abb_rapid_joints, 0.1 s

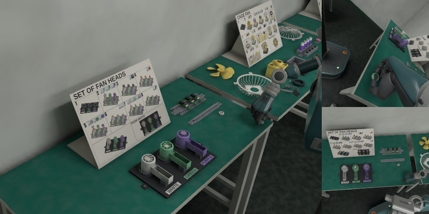R joints 87 108 -122 126 110 -43 -74, 256 -305 7, 0 0 -100, 34 94 0, 10, tips 18 29 107, 18 64 108, 6 44 68, -10 40 60, -21 40 55. Torso joints 666. Base. Camera 241 1186 1035, 26 -78 -57, -93 -36 7
MoveAbsJ [86.9,108.5,-121.6,125.7,109.6,-42.7,-73.7], vmax, fine, tool0;
g_MoveTo 10.0;
Set_thumb [17.6,28.7,106.7];
Set_index [17.6,63.6,108.4];
Set_middle [6.3,43.9,67.7];
Set_ring [-9.5,40.2,60.5];
Set_little [-21.1,39.7,54.6];
Set_torso [665.5];
Set_base [0.0,0.0,0.0];

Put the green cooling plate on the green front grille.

MoveAbsJ [87.4,104.2,-119.3,125.5,108.9,-42.5,-68.2], vmax, fine, tool0;
g_MoveTo 0.0;
Set_thumb [17.5,31.9,105.2];
Set_index [18.1,58.7,106.4];
Set_middle [6.3,43.9,65.7];
Set_ring [-9.6,40.3,59.3];
Set_little [-21.0,40.3,53.2];
